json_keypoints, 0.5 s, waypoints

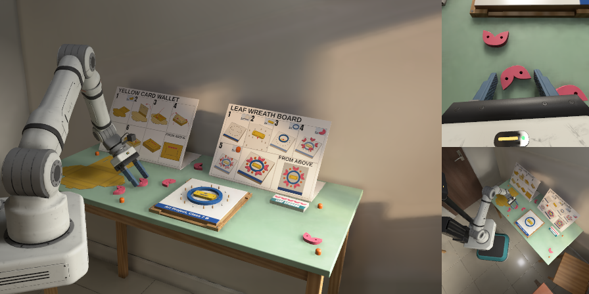R 377 447 798, 52 -39 -76, -60 -80 0, 68. Camera 175 -1041 1488, 31 89 -35, 95 -31 4
{"arm": {"points": [314.8, 493.6, 889.7, 403.3, 482.4, 798.2, 351.0, 412.1, 798.2]}}

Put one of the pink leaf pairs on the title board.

{"arm": {"points": [315.2, 493.4, 896.0, 397.6, 474.0, 804.5, 357.4, 420.0, 804.5]}}
